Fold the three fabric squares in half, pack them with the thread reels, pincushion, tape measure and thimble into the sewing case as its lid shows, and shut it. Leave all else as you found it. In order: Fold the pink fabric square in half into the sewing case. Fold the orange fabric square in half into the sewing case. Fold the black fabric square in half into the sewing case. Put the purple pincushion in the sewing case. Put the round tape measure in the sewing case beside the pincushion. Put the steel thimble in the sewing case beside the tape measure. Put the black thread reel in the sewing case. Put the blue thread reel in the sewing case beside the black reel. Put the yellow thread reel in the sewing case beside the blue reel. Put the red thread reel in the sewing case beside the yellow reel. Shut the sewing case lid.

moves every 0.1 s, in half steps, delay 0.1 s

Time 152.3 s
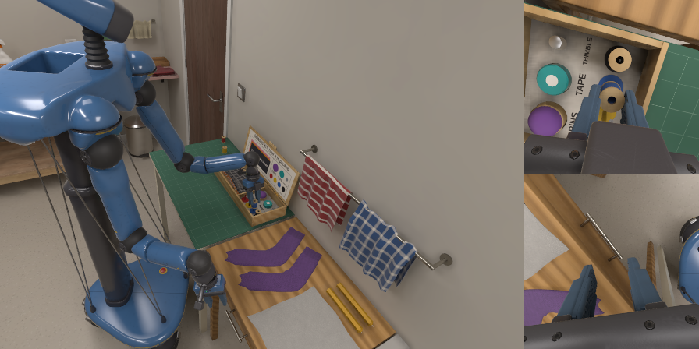C537 R483753397526597501404526497040e402720435 L513755533515597479416501445029e426712548

hold
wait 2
L500502500
L500506500
L500514500
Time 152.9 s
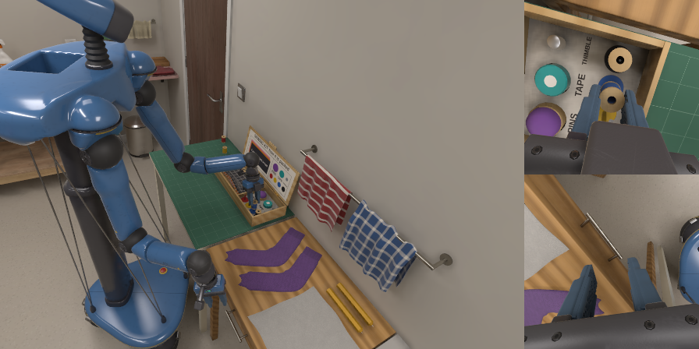C537 R483753397526597501404526497040e402720435 L513756533515597479416501445029e426712548

L500518500
L498518500
L500516500
L500514500
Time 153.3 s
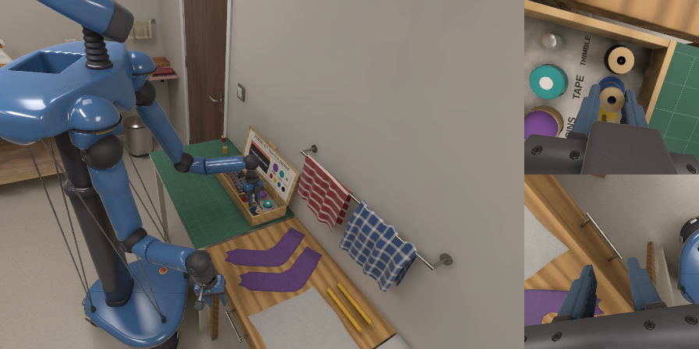C537 R483753397526597501404526497040e402720435 L513759533515597479416501445029e425713548

L500508500
L500504500
hold
hold
